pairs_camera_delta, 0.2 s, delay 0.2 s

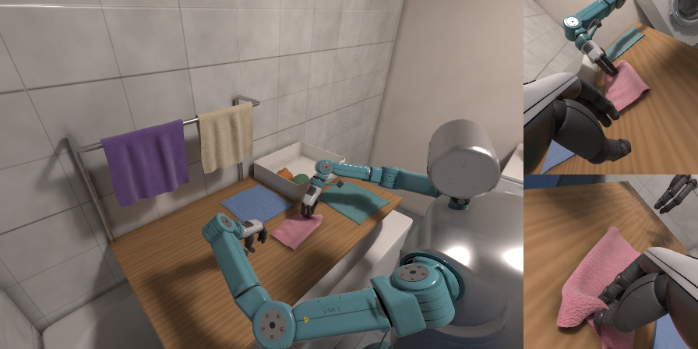R 205 180 1127, 0 86 51, -69 37 -62, 5, tips 13 30 125, 21 50 126, 5 50 125. L -15 240 892, 15 75 65, -61 59 -53, 30, tips 15 -24 125, 21 -69 126, 4 -69 126. Base. Camera 762, -1 -86 -51

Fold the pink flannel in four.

R: position x=-4 y=-16 z=-14 rotation rx=+2.3 ry=+1.0 rz=-1.7 grip=-5 thumb thumb_x=+3 thumb_y=+15 thumb_z=-4 index index_x=-1 index_y=-7 index_z=-2 middle middle_x=+0 middle_y=-4 middle_z=-2 | L: position x=+0 y=+0 z=+0 thumb thumb_x=+0 thumb_y=+0 thumb_z=+0 index index_x=+0 index_y=+0 index_z=+0 middle middle_x=+0 middle_y=-1 middle_z=+0 | base forward=+0 left=+0 turn_left=+0.0
